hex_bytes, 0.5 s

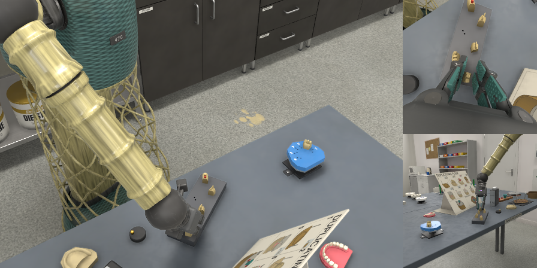R -27 948 660, 20 87 46, 91 0 -42, 23. Base. Camera 1951, 0 69 72, 100 0 0

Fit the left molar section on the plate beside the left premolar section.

7F47FE809800800800E92800800800
